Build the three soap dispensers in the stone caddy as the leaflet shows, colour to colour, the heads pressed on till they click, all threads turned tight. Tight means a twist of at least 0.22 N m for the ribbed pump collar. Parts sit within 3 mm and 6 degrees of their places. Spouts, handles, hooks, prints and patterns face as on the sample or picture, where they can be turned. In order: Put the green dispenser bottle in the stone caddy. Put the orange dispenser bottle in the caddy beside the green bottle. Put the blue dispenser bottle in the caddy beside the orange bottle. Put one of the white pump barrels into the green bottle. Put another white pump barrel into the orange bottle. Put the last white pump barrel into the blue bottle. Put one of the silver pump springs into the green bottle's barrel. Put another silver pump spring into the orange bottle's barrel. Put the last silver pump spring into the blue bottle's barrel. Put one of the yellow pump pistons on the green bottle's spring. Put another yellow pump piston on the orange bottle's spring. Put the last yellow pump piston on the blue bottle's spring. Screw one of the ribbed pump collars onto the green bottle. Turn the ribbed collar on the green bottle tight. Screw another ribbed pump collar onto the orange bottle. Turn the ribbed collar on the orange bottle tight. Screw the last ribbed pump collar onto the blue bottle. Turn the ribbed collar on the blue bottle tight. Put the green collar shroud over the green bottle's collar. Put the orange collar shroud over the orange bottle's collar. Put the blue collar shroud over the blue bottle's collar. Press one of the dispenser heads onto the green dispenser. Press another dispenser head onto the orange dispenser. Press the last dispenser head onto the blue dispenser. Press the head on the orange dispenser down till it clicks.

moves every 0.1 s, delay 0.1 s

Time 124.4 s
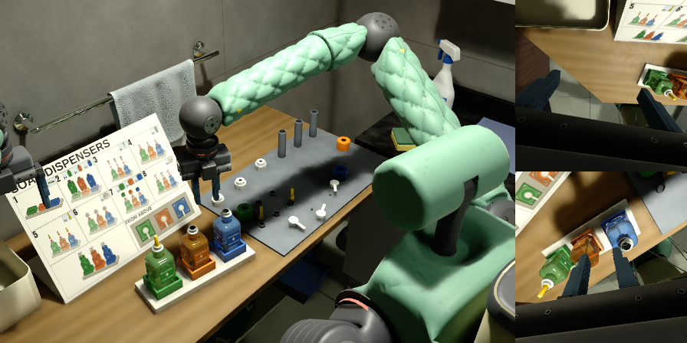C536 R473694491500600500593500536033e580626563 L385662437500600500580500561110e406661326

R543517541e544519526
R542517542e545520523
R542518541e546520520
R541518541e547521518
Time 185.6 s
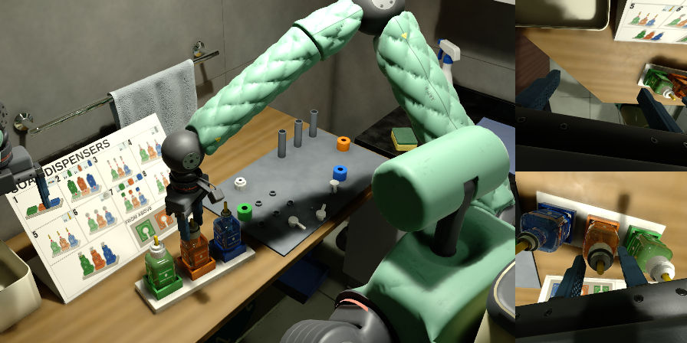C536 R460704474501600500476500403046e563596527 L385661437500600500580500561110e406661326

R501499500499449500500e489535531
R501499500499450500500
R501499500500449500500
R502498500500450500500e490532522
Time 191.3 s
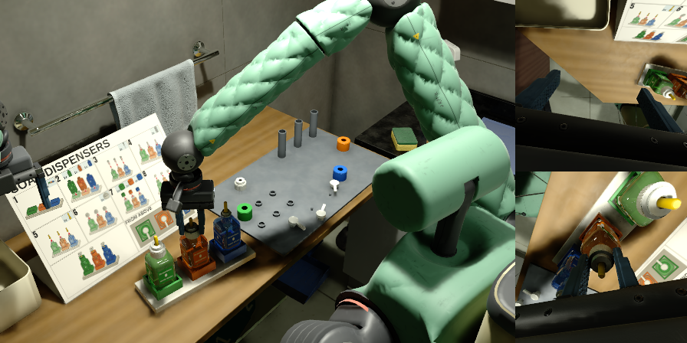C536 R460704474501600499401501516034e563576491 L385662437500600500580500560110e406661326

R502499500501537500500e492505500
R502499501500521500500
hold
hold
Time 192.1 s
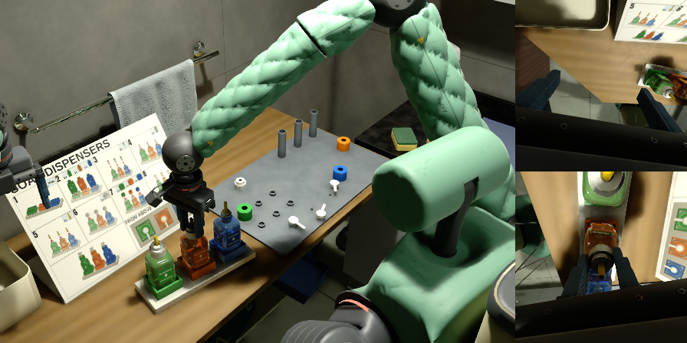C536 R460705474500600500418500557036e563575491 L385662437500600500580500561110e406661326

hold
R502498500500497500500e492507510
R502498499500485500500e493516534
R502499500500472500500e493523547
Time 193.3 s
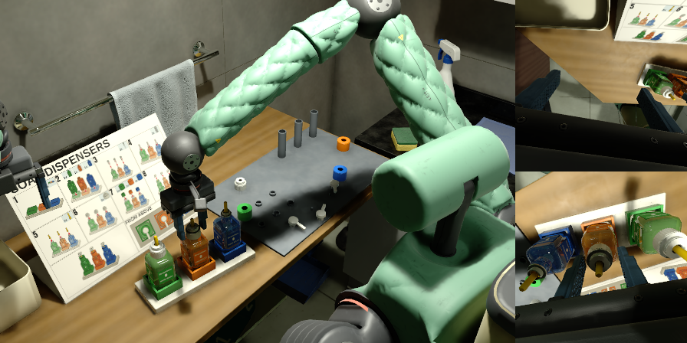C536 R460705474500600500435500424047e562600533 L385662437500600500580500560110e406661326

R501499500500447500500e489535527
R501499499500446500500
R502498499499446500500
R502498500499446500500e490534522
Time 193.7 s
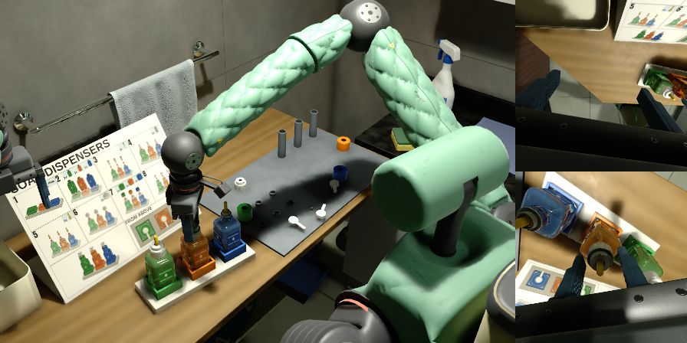C536 R460705474501600500509500400047e560614544 L385662437500600500580500560110e406661326

R502499500500446500500
R502499499500447500500
R501500499499447500500e490532515
R501499500499446500500
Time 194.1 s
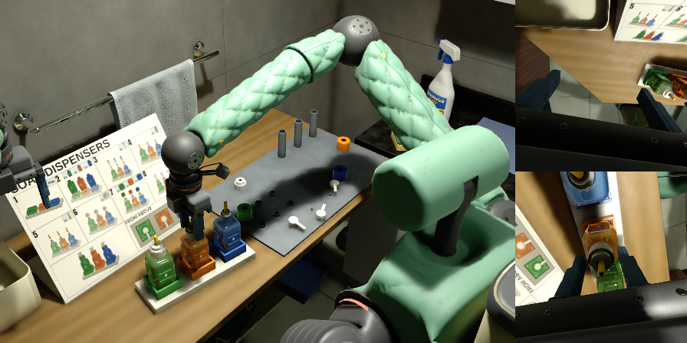C536 R460705474501600500578499437047e557626551 L385662437500600500580500560110e406661326

R501498500500446501500
R502499500500446501500e490531511
R502499500500447500500
R501499499500447500500e490527507
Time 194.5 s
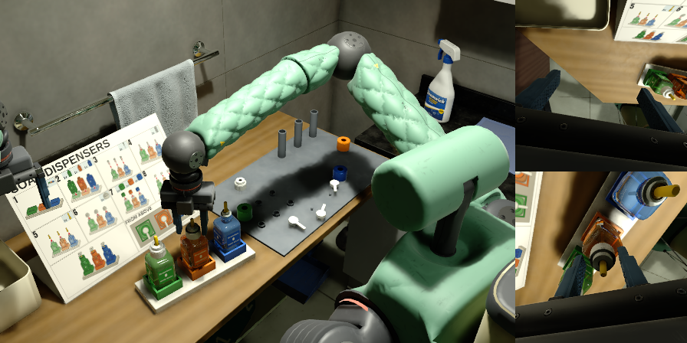C536 R460705474500600500599500511047e555637557 L385661437500600500580500560110e406661326

R501499499499446500500
R502499500500447500500
R502499500500446500500e491525504
R501498499500448500500e493517502
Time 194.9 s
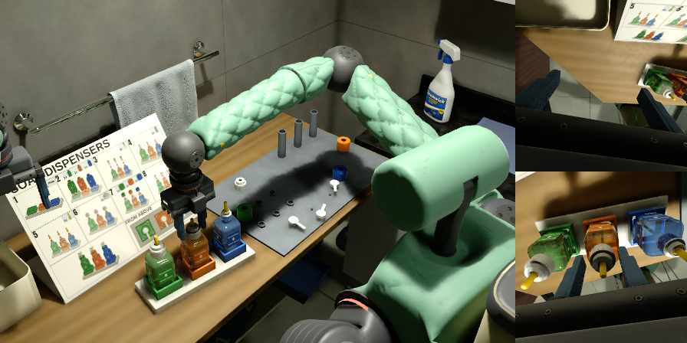C536 R460705474500600500561500579047e553648560 L385662437500600500580500561110e406661326

R501498499500455500500e494509500
R501498499500464500500
R502499500500479500500
hold
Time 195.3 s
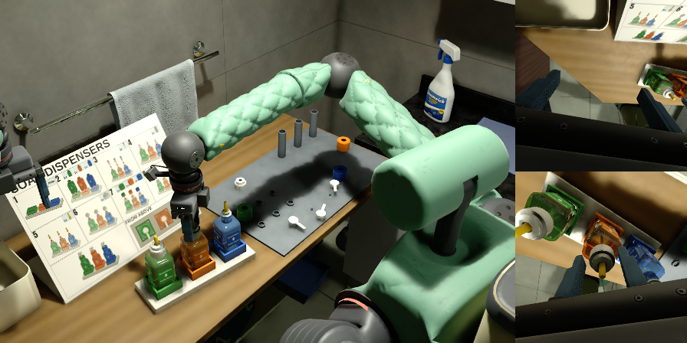C536 R460704473501600500504500600047e552651560 L385661437500600500580500560110e406661326

hold
hold
R501498499500500500494
hold
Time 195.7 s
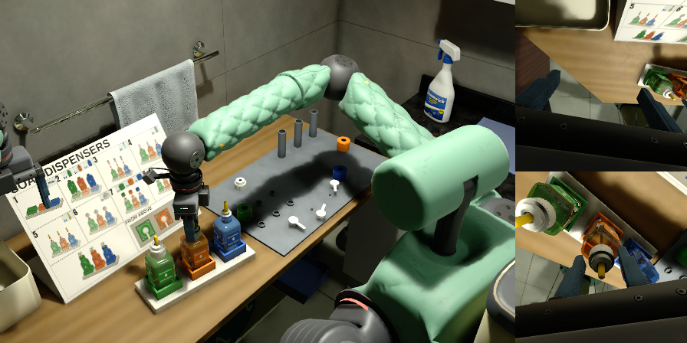C536 R460705474501600500501500600047e552651560 L385662437500600500580500560110e406661326

hold
R502499500500500501494
hold
R501499500500500500494
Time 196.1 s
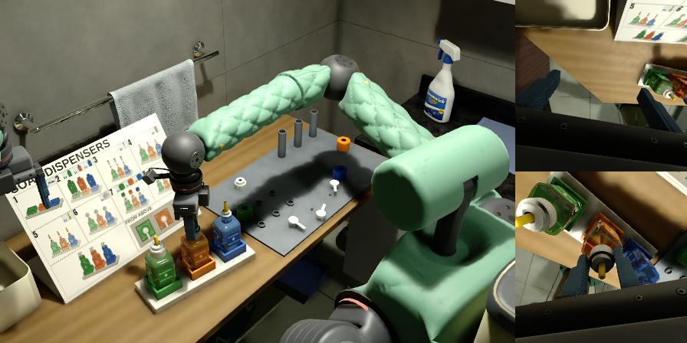C536 R460705474500600500501500600035e552651561 L385662437500600500580500560110e406661326

hold
hold
R502499500500503500500e498499498
R502499500500515500494
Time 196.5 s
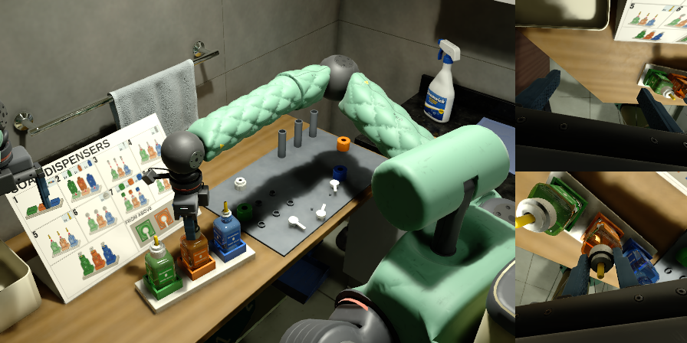C536 R460705474501600500503500600033e552650560 L385662437500600500580500560110e406661326

R502499500500529500500
R502499499501542500500
R501499499501549500500e500481492
R501499499500553500500
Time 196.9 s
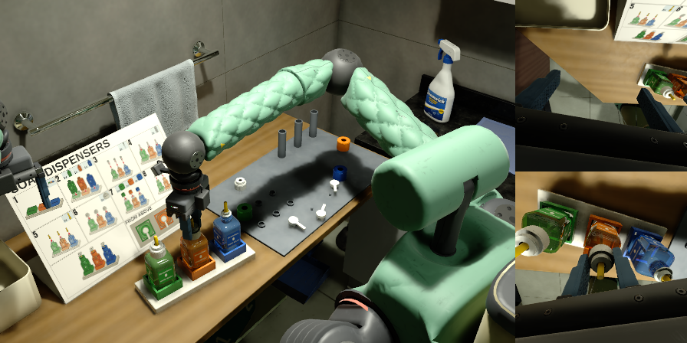C536 R460705474500600500556500583033e554644558 L385662437500600500580500560110e406661326

R502499500500554500500
R502499500500554500500e501480491
R501499499500554500500
R501499499500554500500e501478488
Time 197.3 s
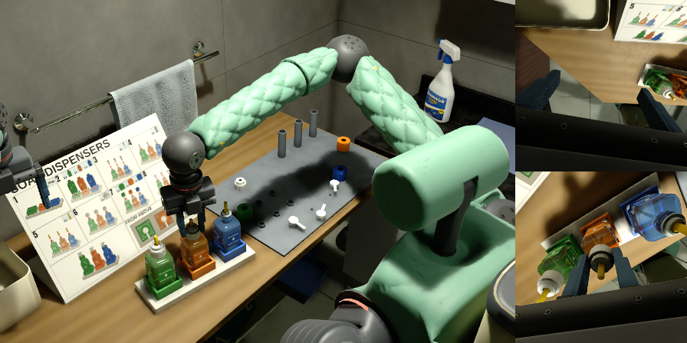C536 R460705474501600500598499518033e556633555 L385661437500600500580500560110e406661326

R501499499500553500500
R501499499500554500500e501478487
R502499499500553500500
R502499500500554501500e501476484
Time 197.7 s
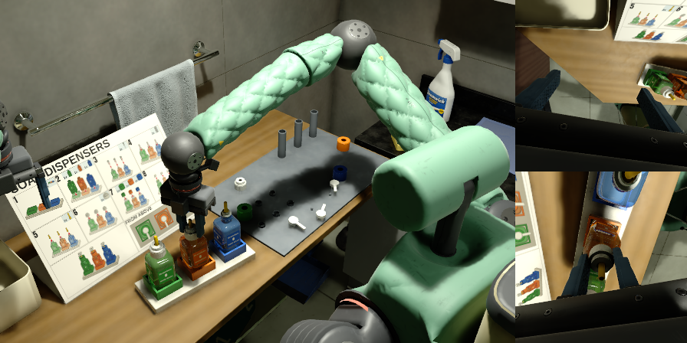C536 R460705474501600500581499442033e558622549 L385661437500600500580500560110e406661326

R502499500500553500500
R501499500500553500500e500476480
R501499499500554500500
R501499499500553500500e499474475
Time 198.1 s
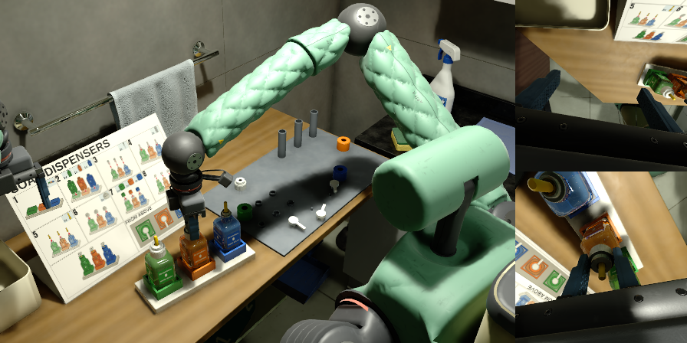C536 R460705474500600500516500401033e560609540 L385662437500600500580500561110e406661326

R502499499500554500500
R502498500500554500500
R501498500500553500500e497475469
R501498500500554500500
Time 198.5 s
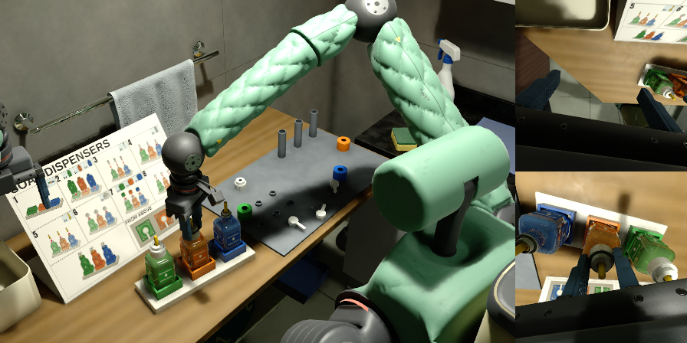C536 R460705474501600500441500419034e562596528 L385662437500600500580500561110e406661326

R502498499500555500504
R502498499500554500500e496477460
R501498499500554500500
R501498500500555500500
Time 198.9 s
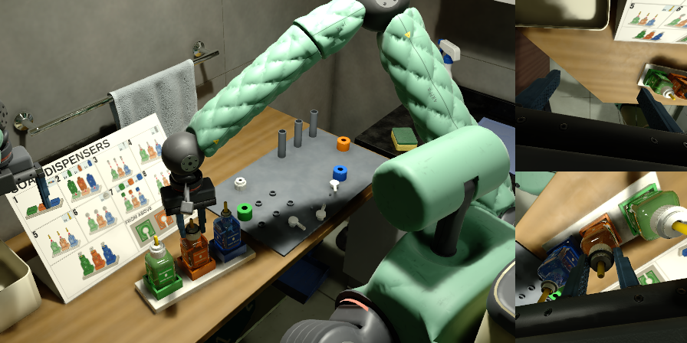C536 R461705474501600500400501496034e563584510 L385662437500600500580500560110e406661326

R501498500500553500500
R501498500501546500500e492490469
R501498500501537500500e492497484
R501498500500522500500
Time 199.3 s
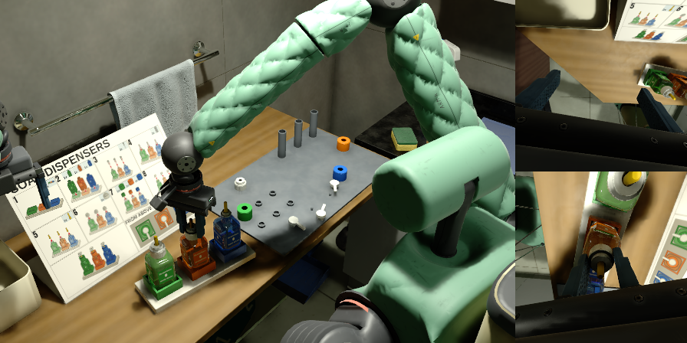C536 R460705473501600500414501551034e563578497 L385661437500600500580500561110e406661326

hold
hold
hold
R501499500500501501518
hold
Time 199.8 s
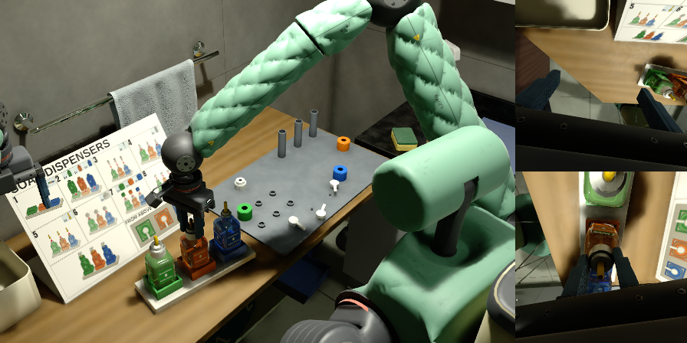C536 R460705474501600499417501556034e563578497 L385662437500600500580500560110e406661326

hold
hold
R502497500
R502491500
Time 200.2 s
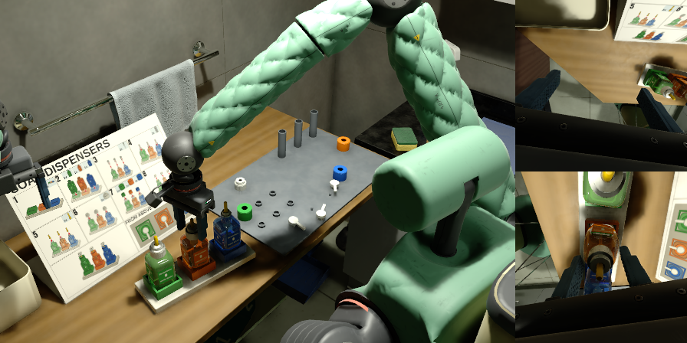C536 R460705474500600499418501557052e563577496 L385662437500600500580500560110e406661326

R502484501500499500500
R504472508500493500500
R507464517500484500500
R511471532500470500500
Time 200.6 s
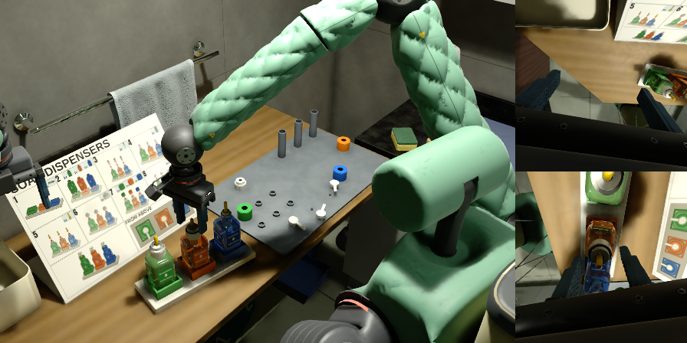C536 R461697476500600499414501551052e570576501 L385662437500600500580500560110e406661326

R515483545500458500500
R516497551500454500500
R516505552500453500500
R517511550500453500500
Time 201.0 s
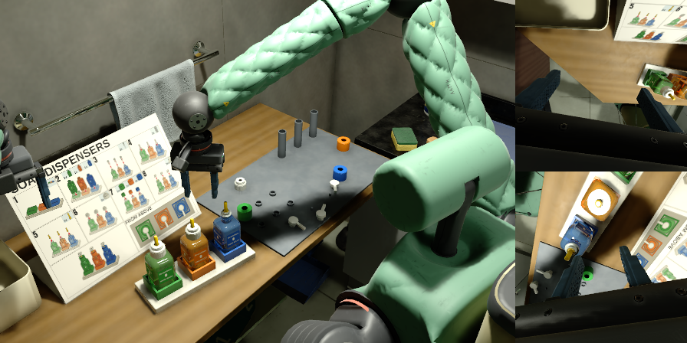C536 R467691495500600499400500493052e581587529 L385662438500600499580500560110e406661326

R517513551500451501500
R517513551500451501500e518542552
R517513550501453500500
R517513551501452500500
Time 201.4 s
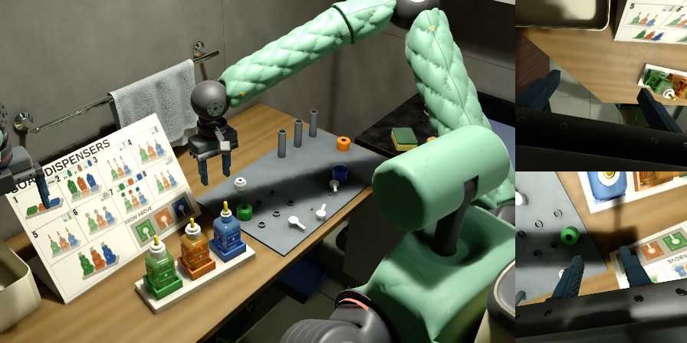C536 R474697517500600499430500429052e591604551 L385662437500600500580500561110e406661326

R516514552500452500500e519545540
R517517553500451500500e519544536
R517521551500452501500e518544532
R516529546500456500500e514542528
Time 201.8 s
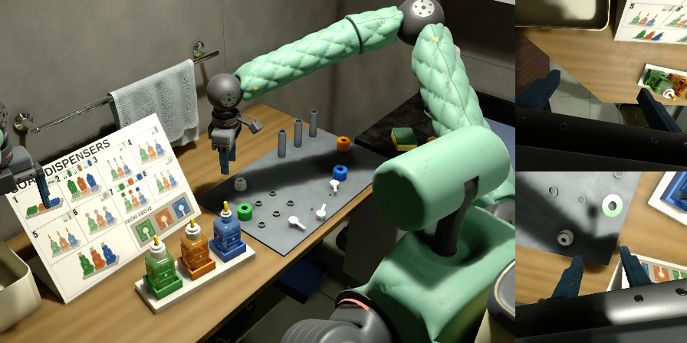C536 R480705540500600500494500400052e603621567 L385662437500600500580500560110e406661326

R513535539501463500500
R509536526501474500500
R505531512500487500500
R502524504500495500500
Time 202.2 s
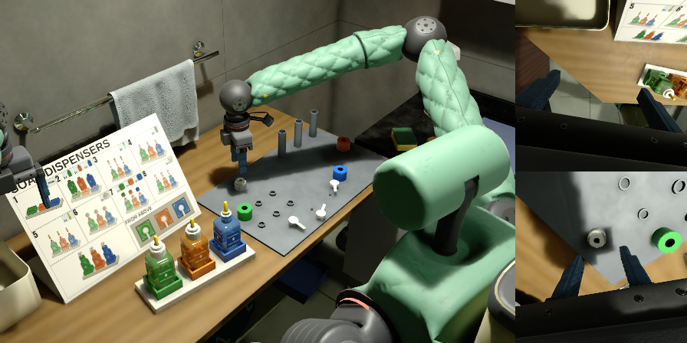C536 R485720554500600500540500408052e606635575 L385662437500600500580500561110e406662326

R501513501
R502505500
R502500500
hold
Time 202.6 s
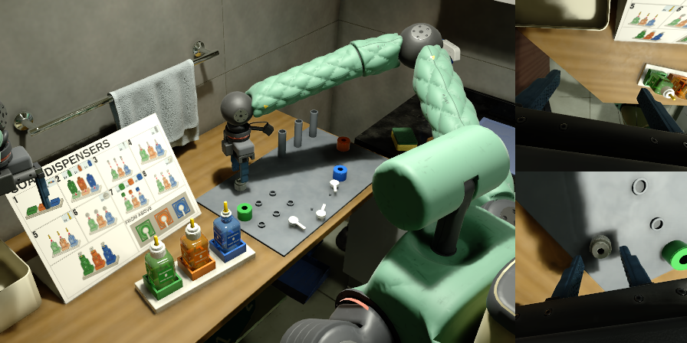C536 R485725555500600500542500409052e606637576 L385662437500600500580500560110e406661326

hold
R501505500
R501511501500500501500e493507502
R501513501e492507502
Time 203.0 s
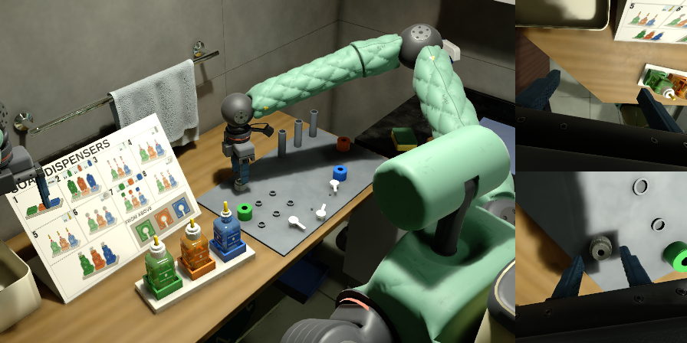C536 R485728555500600500542500409052e606638576 L385662437500600500580500560110e406661326

R501513500
R502511499
R502509499
R501504500
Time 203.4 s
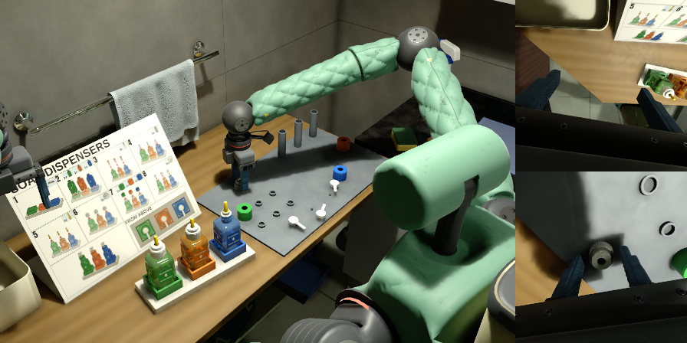C536 R485733555500600500542500409052e605640577 L385662437500600500580500560110e406661326

hold
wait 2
R502498499500500500494
hold
R501499500
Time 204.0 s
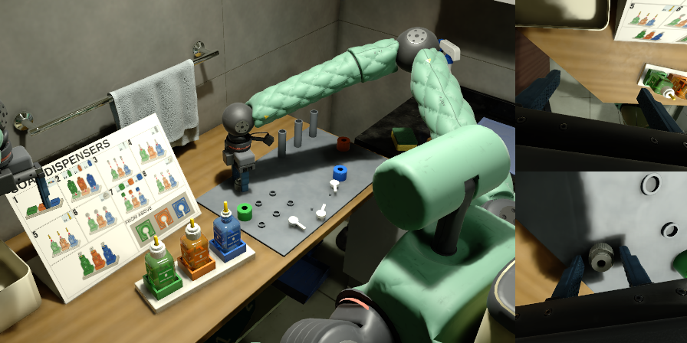C536 R485734555500600500542500409052e605640577 L385662437500600500580500560110e406661326

R501499500500500500494
hold
R501498500500500500494
hold
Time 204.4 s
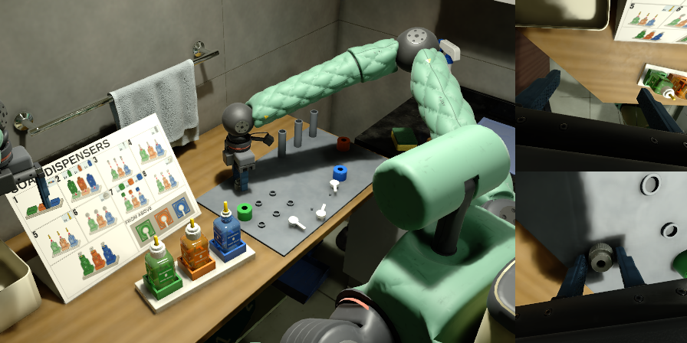C536 R485734555500600500542500409036e604640577 L385662437500600500580500560110e406661326

R501499500500500500494
hold
R502499500500500501494
R502495499
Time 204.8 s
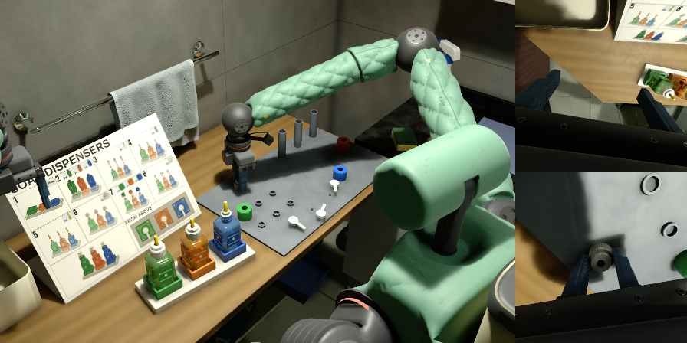C536 R485734555500600500542500409033e605640577 L385662437500600500580500560110e406661326

R501489499500499500500
R500478494500494500500
R500467486500485500500
R500462475500474500500e493489494
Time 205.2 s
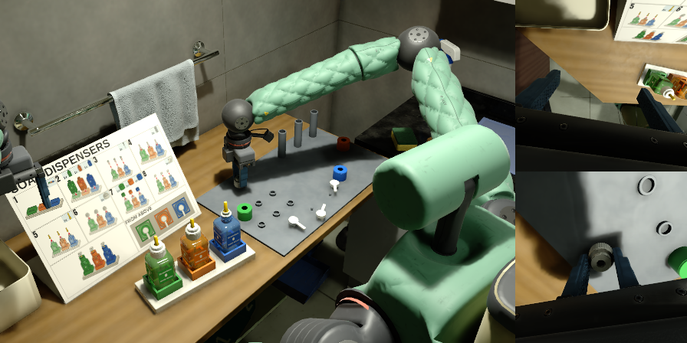C536 R485727553499600500548500412033e606637576 L385662437500600500580500560110e406661326

R499463464500462500500e489491494
R497467458500455500500e485496495
R497471456500453499500e482500497
R497473456500453499500e480502497
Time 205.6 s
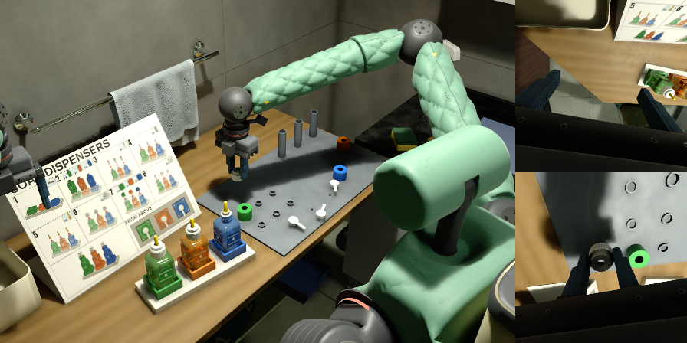C536 R483712538500600500589500454033e602633573 L385662437500600500580500561110e406661326

R497474457500453500500e479502497
R498475456499453500500e478502496
R498474456499453500500e476502495
R498474456500453500500e474504495
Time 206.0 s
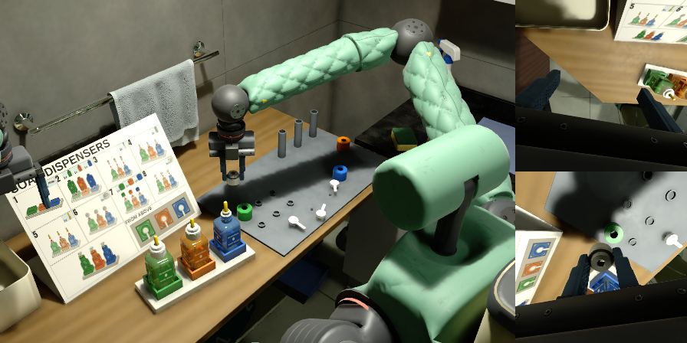C536 R482702519500600500597500522033e595632571 L385662437500600500580500560110e406661326

R497474457500453500500e472504494
R497474457500453500500e470504493
R498476458499455500500e470504492
R499481463499460499500
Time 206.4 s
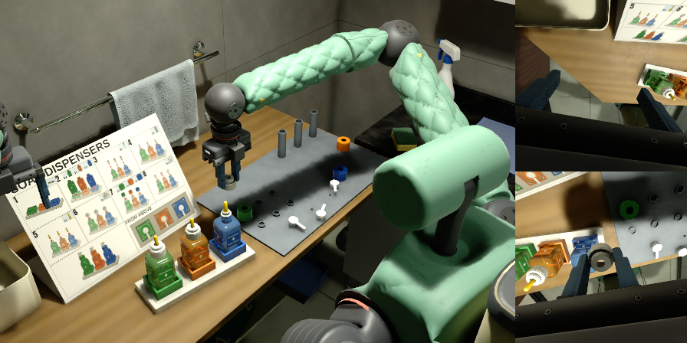C536 R480691500500600501560500580033e585632568 L385662437500600500580500560110e406661326

R499488469500466500500
R499496478500477500500
R501504489500489500500
R502506496500496500500
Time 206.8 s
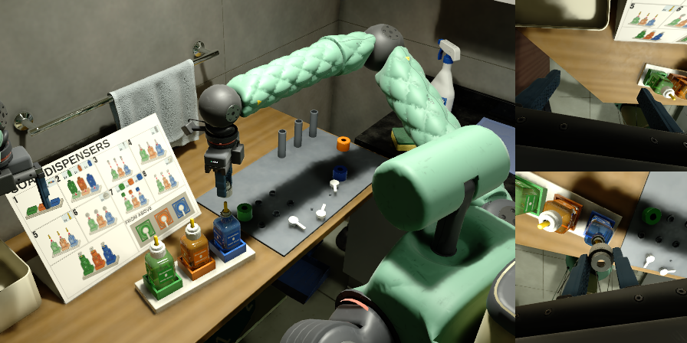C536 R479687488500600500521500598033e577635567 L385662437500600500580500560110e406661326

hold
hold
R501499500
hold
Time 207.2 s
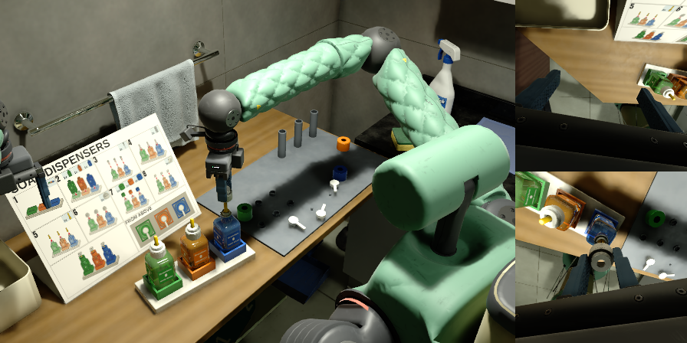C536 R479689488500600500519500598033e577636567 L385661437500600500580500560110e406661326

hold
R501503500499500500500e496504500
R501509500
R501513500
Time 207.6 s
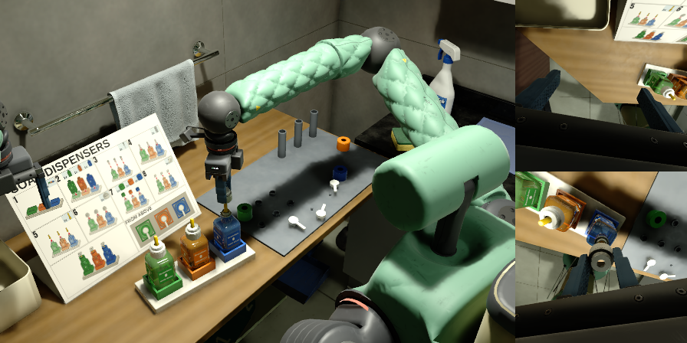C536 R479691488501600499519500598033e577636567 L385662437500600500580500561110e406661326

R501515500
R502514500
R502512500
R502511500
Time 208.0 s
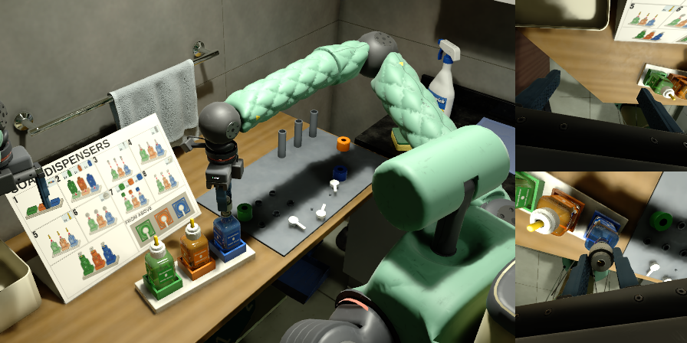C536 R479697488501600499519500598033e576640569 L385662437500600500580500560110e406661326

R501510499
R501508499e494505499
R501507500
R502503500
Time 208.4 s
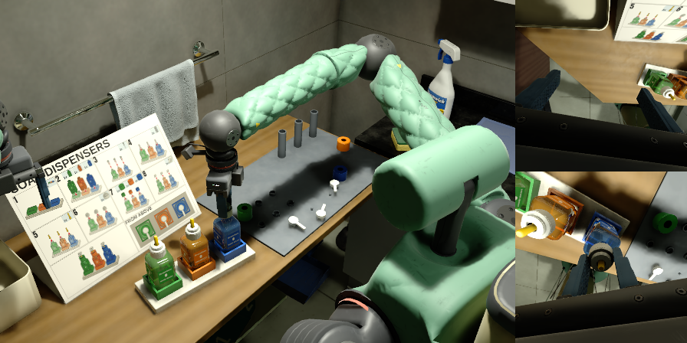C536 R479701488501600500519500598033e575641569 L385662437500600500580500560110e406661326

hold
hold
R502500500
R502497500
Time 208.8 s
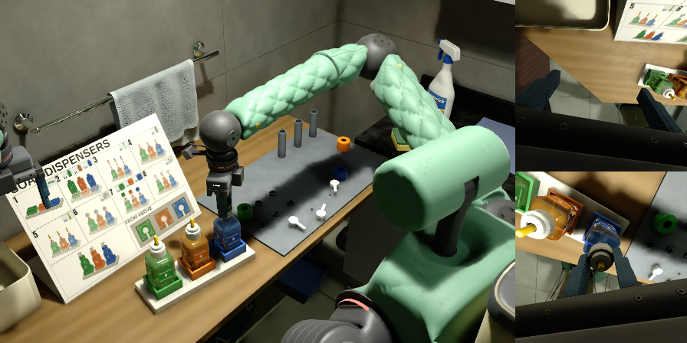C536 R479701488501600500519500598033e575641569 L385662437500600500580500560110e406661326

hold
hold
R502499500
R502501500
